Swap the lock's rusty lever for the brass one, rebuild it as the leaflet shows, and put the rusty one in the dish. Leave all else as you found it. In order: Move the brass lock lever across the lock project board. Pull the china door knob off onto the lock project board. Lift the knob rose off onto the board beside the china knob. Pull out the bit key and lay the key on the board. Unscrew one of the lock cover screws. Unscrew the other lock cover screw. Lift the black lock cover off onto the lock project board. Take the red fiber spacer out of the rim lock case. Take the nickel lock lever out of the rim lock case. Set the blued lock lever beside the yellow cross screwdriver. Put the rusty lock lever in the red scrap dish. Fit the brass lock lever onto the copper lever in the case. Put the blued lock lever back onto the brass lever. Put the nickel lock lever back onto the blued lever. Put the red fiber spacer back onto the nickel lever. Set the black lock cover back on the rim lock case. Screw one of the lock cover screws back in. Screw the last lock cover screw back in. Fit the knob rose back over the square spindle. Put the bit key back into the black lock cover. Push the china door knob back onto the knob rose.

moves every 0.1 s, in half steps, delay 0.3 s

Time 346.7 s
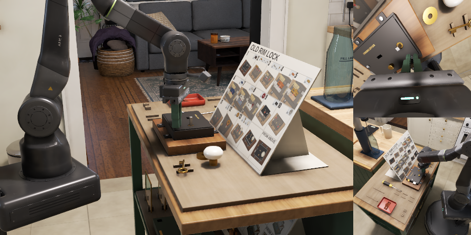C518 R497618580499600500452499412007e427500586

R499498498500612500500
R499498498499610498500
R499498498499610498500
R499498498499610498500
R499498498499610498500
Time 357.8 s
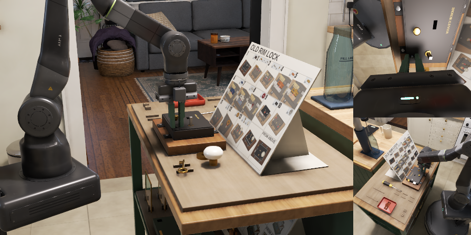C518 R497618580500600500588500547014e426500586

hold
R498500501500500500486
hold
hold
hold
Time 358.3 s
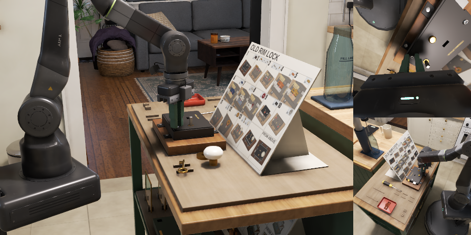C518 R497618580500600500564500577014e426500586

hold
hold
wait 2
R499498498500546500500
R499498498500594500500
R499498498499610498500
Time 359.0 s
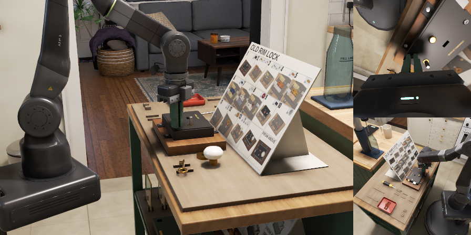C518 R498618580500600500563500577007e427500586

R499498498499610498500
R499498498500610500500
R499498498500610500500
R499498498500610500500
R497498500500610500500
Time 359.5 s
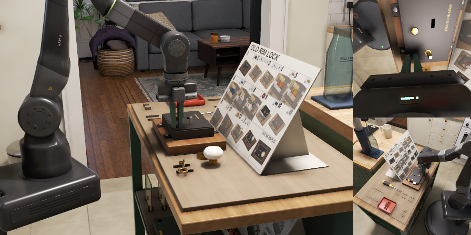C518 R498618580500600500600500502007e426500586

R499498498500610500500
R499498498498610501500
R499498498498610501500
R499498498499610498500
R499498498499610498500
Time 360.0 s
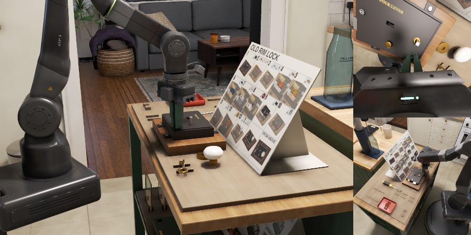C518 R498618580500600500560500420007e426500586

R499498498500610500500
R499498498500610500500
R499498498499610498500
R499498498499610498500
R499498498500610500500
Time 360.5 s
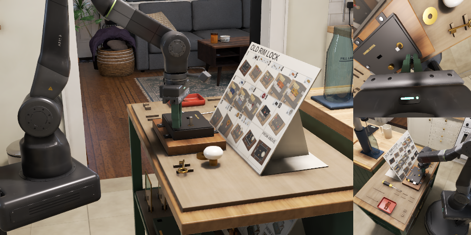C518 R498618580500600500452500412007e427500586

R499498498500610500500
R497498500499610498500
R498498501499612498500
R498498501500612500500
R500498500500610500500
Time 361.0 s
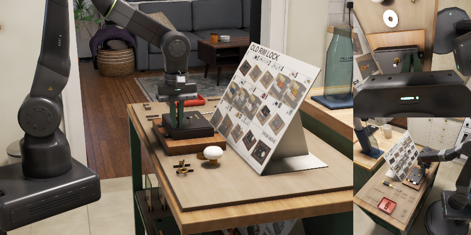C518 R498618580500600500400500497008e426500586

R499498498500602500510
R500498500499564498508
R500498500499524498500
hold
hold
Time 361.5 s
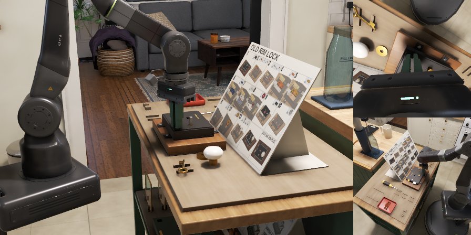C518 R497618580499600500442500581008e427500586

hold
R498484501
R499470498500498500500
R510466487500486500500
R522468473500472500537
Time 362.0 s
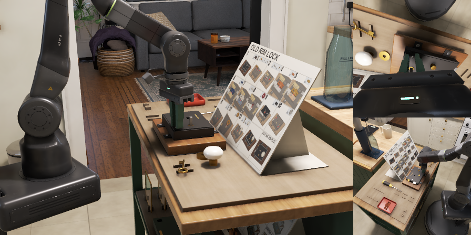C518 R498617580500600499446501584016e426500586

R528478471500454500500
R528488471500438500500
R528496468500432500500
R530498464500430500500
R531502465500430500500
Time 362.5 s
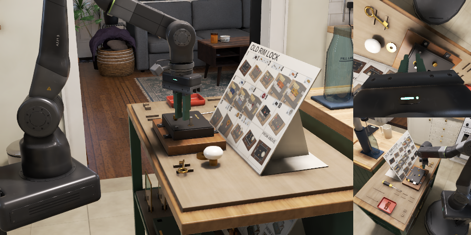C518 R503610574500600499421500561041e426500584

R529506467500430500500
R526512469500430500500
R522520473500434500500
R522538476500456500500
R519554479499480498500
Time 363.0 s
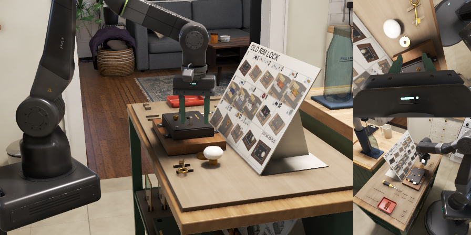C518 R511611564500600500400500499053e435503581

R511554485499494498500
R503542495
R500522500
R498506501500500500500
hold
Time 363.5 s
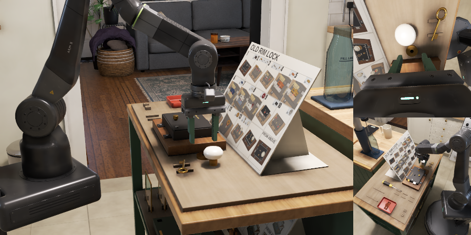C518 R516624559500600500402500478053e446507580

hold
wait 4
R497514500
R496528501
R497530503
R497526503
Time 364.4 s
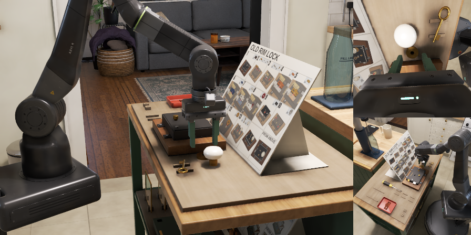C518 R516625559500600500402500478053e447508579

R498520501
R498512501
hold
R497500500
hold
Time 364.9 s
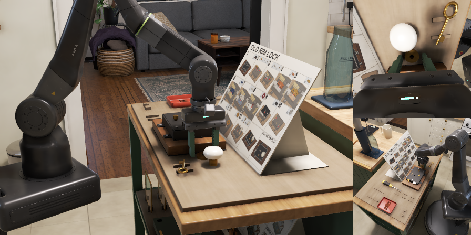C518 R516632560500600500402500478053e451510579

hold
R498498501500500500495
hold
R498500501500500500495
R498500501499500498495
hold
R497498500500500500495
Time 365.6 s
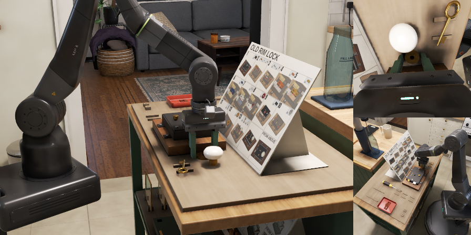C518 R516633560500600500402500478048e452510579

R497498500
R498498501500500500495
hold
R498498501500500500495
hold
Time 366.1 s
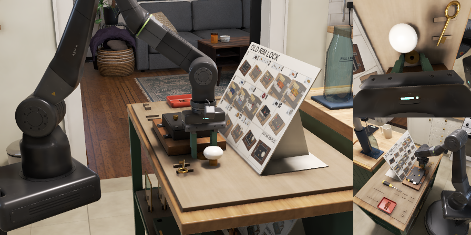C518 R516633560500600500402500478040e452510579

R497498500500500500495
hold
R497498500500500500504
R498498501
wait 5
R496498501
hold
hold
hold
R498484501
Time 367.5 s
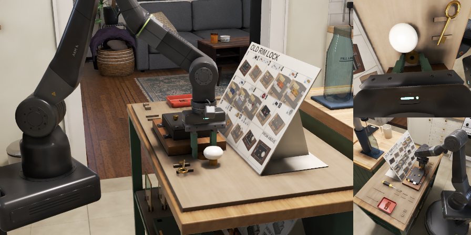C518 R515633560500600500402500478039e452510579

R498468501
R498454501
R498446501
R495438507
R492432515
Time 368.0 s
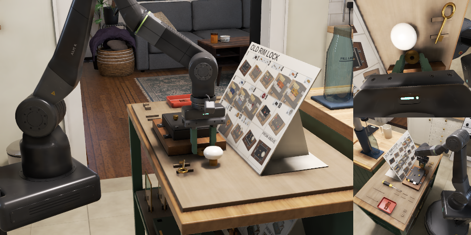C518 R516627560500600500402500478039e448508580

R486436533
R479448552
R474468565
R474486565
R481494551
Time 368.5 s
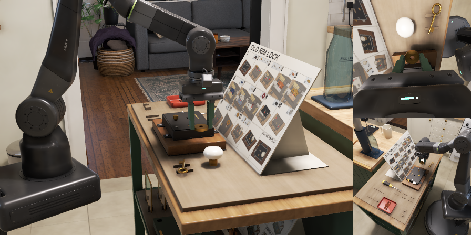C518 R514612565500600500402500478039e439504581

R486498533
R493500517
hold
R497498500
hold
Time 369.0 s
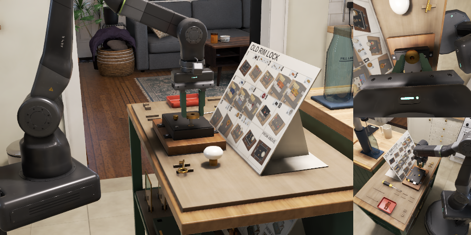C518 R509609579500600499402499478039e431502586

hold
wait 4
R496500517
R493500532
R493504532
R494510521
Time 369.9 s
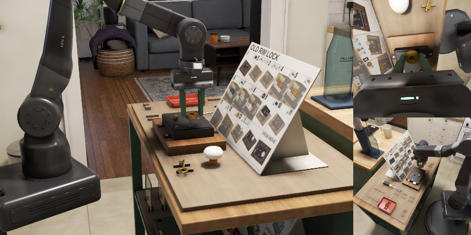C518 R509609579500600500402500478039e430501586

R498512510
R500510503
R497506500
R497502500
hold
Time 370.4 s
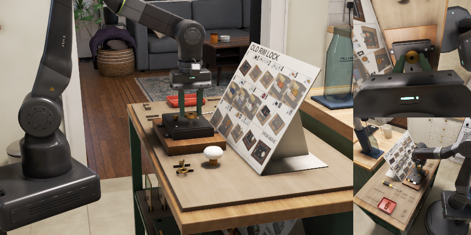C518 R508612585500600500402499478039e431502587

hold
R498512501
R498526501
R499526498
R499518498
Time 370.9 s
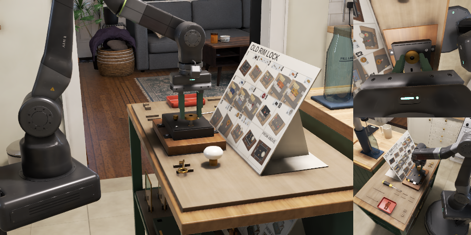C518 R508613585500600500402500478039e432502588

R497508500
hold
hold
R498500501500500500510
R498500501500500500509
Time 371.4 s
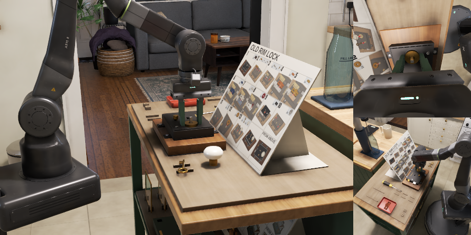C518 R508618585500600500402500478039e435503588

hold
hold
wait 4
R499478498
R499458496502500499500
R493460477511502501500
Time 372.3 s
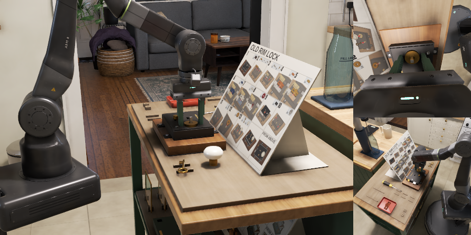C518 R508618585499600500402499478048e435503588

R489474451525506505496
R490486427536510508500
R487496414543512507500
R486500407546514508500
R486500407546514508500
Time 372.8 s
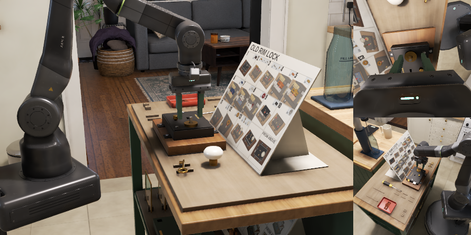C518 R507610577498599513402500481048e432502582

R487500405546514505500
R487504408548514504500
R488516415547512502500
R490528424544512502500
R492542436538510501500
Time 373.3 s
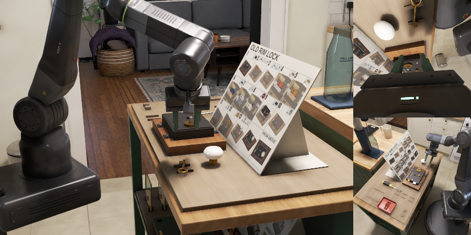C518 R503610552497584555400501494044e443508560

R494552447530508501500
R496550464521506500500
R496538477516504500500
R497520490
R499506498502502499500
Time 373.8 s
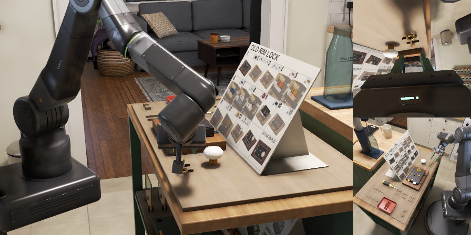C518 R501621533503559581400500504044e455523537

hold
hold
hold
hold
hold
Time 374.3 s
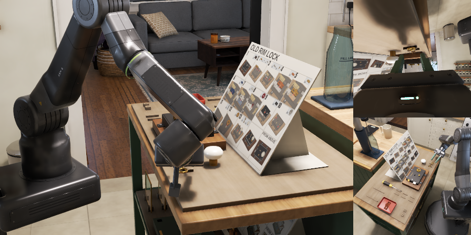C518 R501625531505555584400500506044e456526534

R501500502
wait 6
R499508508
R499518514
R499520514
R499518511
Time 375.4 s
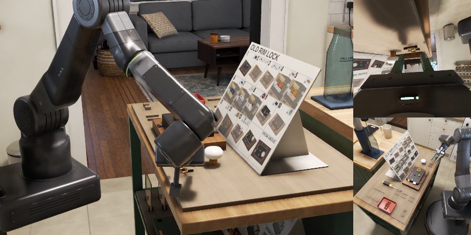C518 R501626531505555584400500506044e456526534

R499514508
R501508507
R500504506500502500500
hold
hold
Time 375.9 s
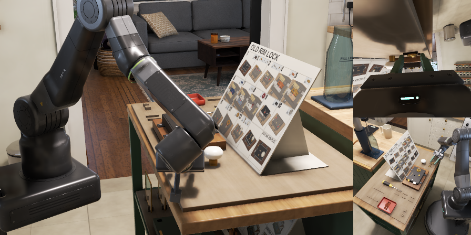C518 R501630534505555584400500506044e458528534

hold
R500498500500500500460
R498498501500500500460
R498500501500500500460
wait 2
R504498502499500498473
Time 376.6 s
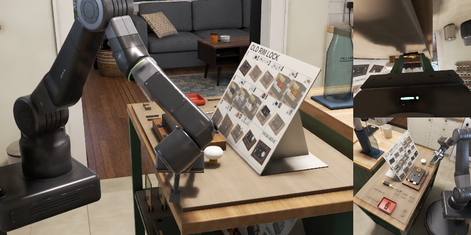C518 R501630534506554584400500507044e458528533

hold
hold
R498500501
hold
hold
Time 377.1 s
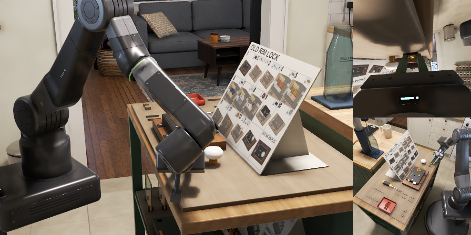C518 R501630534505555583400500506026e458528534

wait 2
R500480503
R498460504498498501500
R496438511487486500500
R494424521477472498500
R492418536469464498500
R492424546466460497500
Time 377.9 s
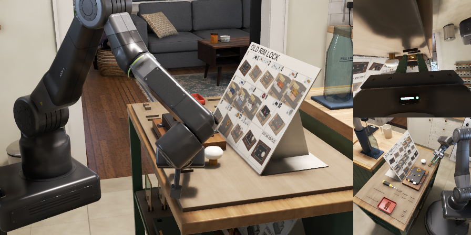C518 R501625534503556583400500504026e455523538

R494444545465458493500
R496470538467456489500
R496482538467456486500
R498486541469458485500
R501488547469458482500
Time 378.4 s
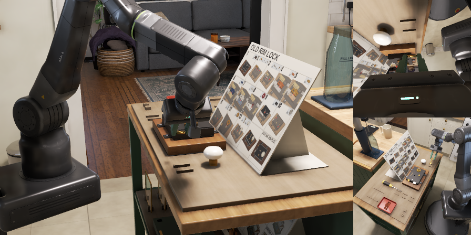C518 R500606544481579559405500469026e447510560

R501490550470456478500
R502488551473456475500
R505488551475458474500
R505488551477458473500
R506486553480458470500
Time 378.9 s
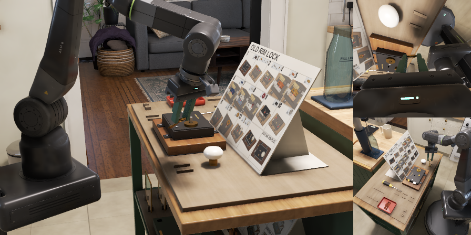C518 R500603556478595523426500433026e435503576

R507486554483458467500
R507486557484458466500
R507484557488458465500
R508484559491458465500
R510484560493458464500
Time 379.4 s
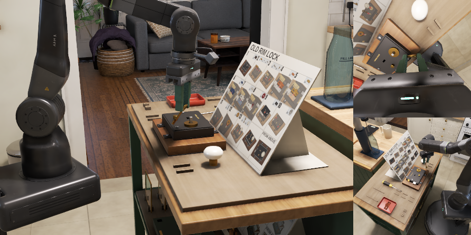C518 R502600571502600498459499409026e418499583

R511484562496456464500
R508484562500456463500
R507488560503458463500
R503498558504466470500
R499508554505474478500
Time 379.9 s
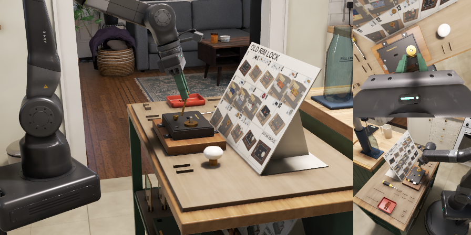C518 R505596587536593498498499400026e402497582

R495522544504484489500
R492528531
R494520518
hold
hold
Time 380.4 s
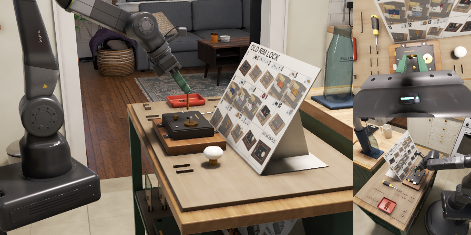C518 R505598601553584511523499403026e400497582

hold
hold
hold
R500500497
hold
hold
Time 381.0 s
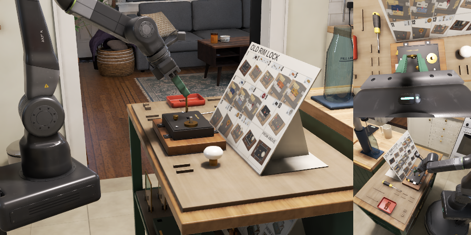C518 R505600603553584512523499403026e400497582

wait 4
R496508498496502498500
R494516500492502497500
R496514501492500497500
R500510500
R503506500
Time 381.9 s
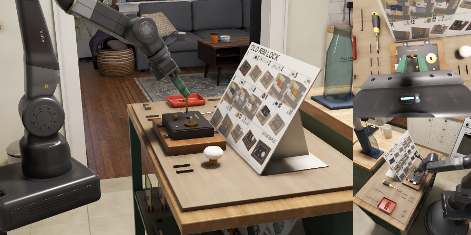C518 R504601602553584509522497402026e401497582

R504506502
R504504502
R504504502
R501504502
R500504500
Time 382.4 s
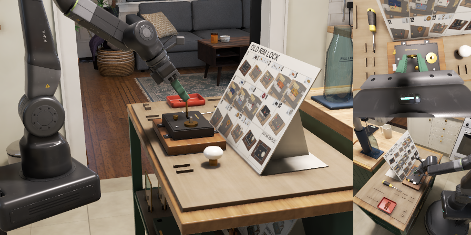C518 R505604602554584507522494403026e403497583

hold
hold
hold
R498504501
R497510503
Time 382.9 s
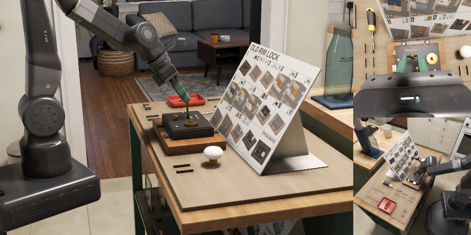C518 R505605603554584507522494403026e404497584

R498516501496502495500
R500520503495500494500
R498520504495500494500
R498514504496500495500
R500510503
R500508503500498503500
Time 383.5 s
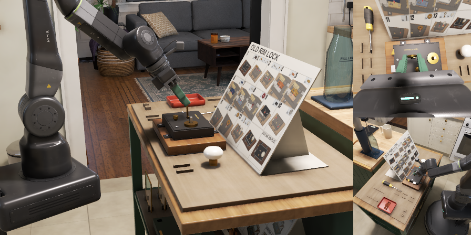C518 R505608603556582505521491403026e408497586

R501504502500500506500
R501502502498500507500
R503502503499500508500
R503500503499500508500
R503500503499500508500
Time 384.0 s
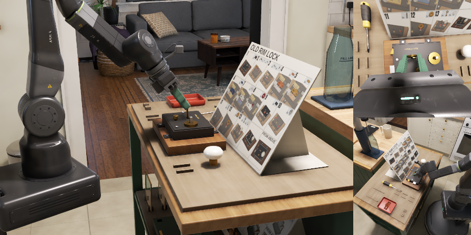C518 R505611603556583503521489403026e410498587

R503500503499500508500
R503500503500500503500
R501500502500500497500
R500502500502498493500
R498502501502498493500
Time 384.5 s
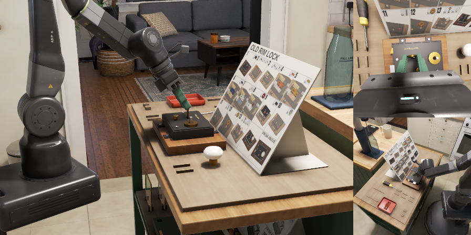C518 R506611603549587501522489403026e411498587

R498502501502500496500
hold
hold
R500500500504500499500
R500500497509500498500
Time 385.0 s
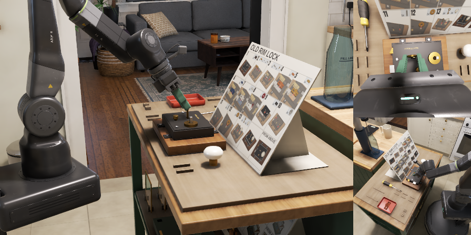C518 R505611603553585502522488403026e411498587

R500498497509500498500
R500498497506500498510
R502498499503500497505
hold
hold
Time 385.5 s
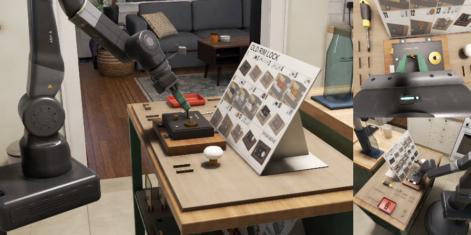C518 R505611603554584506522493403026e410498586

R499500498
hold
R497500500500500500512
hold
hold
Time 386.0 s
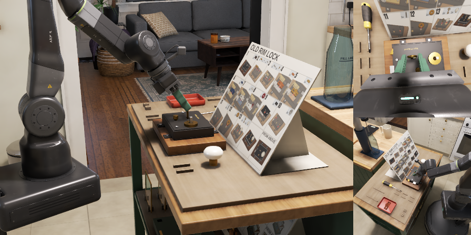C518 R506611603554584507522494403031e410498586

R500500500
hold
hold
R489482499
R479464491
R481456469
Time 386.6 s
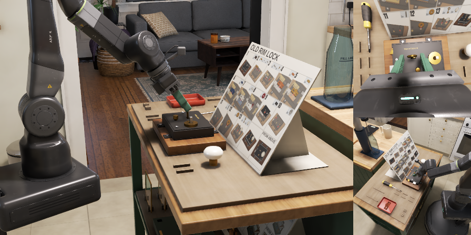C518 R505611603554584507522494403043e410498586

R496458446500502503500
R511470430501518507500
R520484422500536513529
R526496422499554520500
R528502426502566524500
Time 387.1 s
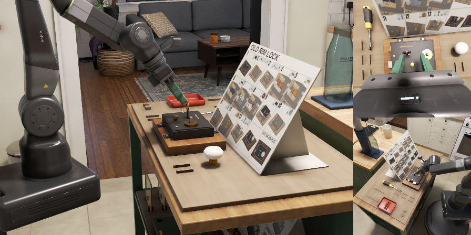C518 R503602594554584506520494402043e399497581

R528506428505572525500
R528506428508572525500
R528506428511572522500
R528506431514572519500
R526506435518570518500
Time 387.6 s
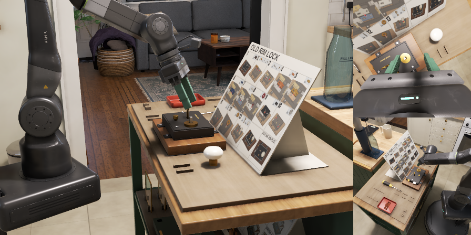C518 R509601574533593485466497406072e415498584

R527508440520570517500
R525514447522570513500
R522520455521566509500
R519536460515548505500
R515550466510530502500
